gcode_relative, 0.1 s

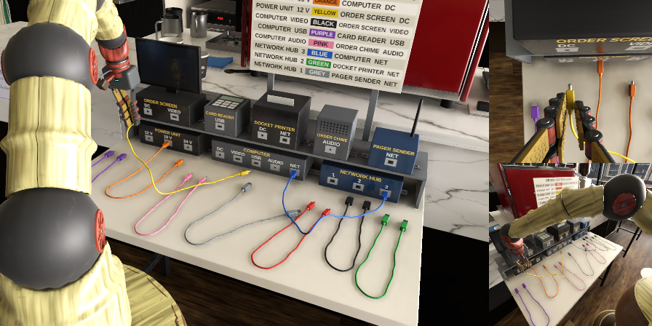R 517 636 135, 17 7 -98, 40 -91 1, 11. Base. Camera -83 -434 682, 62 60 -51, 71 -70 3

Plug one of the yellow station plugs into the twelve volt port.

G91 G1 X4.8 Y2.7 Z-21.9 A0.0 B0.0 C0.0 S0.3
